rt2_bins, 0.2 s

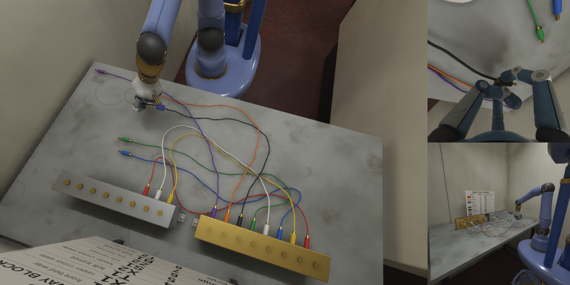R 415 -139 61, 19 -31 -93, 30 -89 35, 20, tips 0 28 100, 12 5 132, -12 4 132. Base. Camera 701 199 676, -34 -9 -94, -30 96 2

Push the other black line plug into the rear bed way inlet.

0 155 139 130 132 121 169 246 128 128 128 128 128 128 128 128 128 128 128 128
